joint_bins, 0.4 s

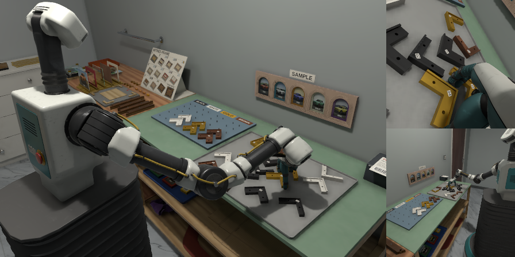R joints 45 34 61 56 -79 -50, 592 -447 26, 2 2 -100, 82 57 3, 83, tips 15 -2 124, 24 95 125, 6 96 125, -10 40 66, -22 40 59. Torso joints 268. Base. Camera -292 -822 754, 64 60 -47, 66 -75 -6

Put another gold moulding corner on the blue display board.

128 127 126 128 130 126 152 128 131 128 128 124 128 128 124 128 128 128 128 128 128 128 128 128 128 128
